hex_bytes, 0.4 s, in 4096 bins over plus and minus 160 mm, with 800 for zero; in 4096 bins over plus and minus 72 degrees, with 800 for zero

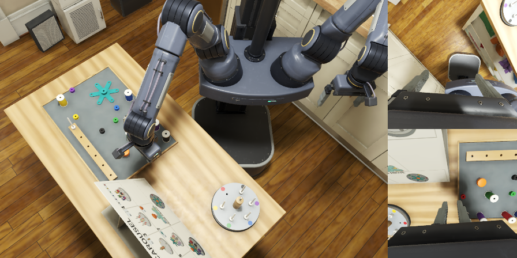R -112 1031 418, 0 100 0, -70 0 72, 22. L 513 890 560, 0 100 0, -100 0 -1, 110. Base. Camera 1185, 4 89 45, 100 -5 0

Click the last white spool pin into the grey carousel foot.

96CC8582D800800800CDD800800800800800800000800800800
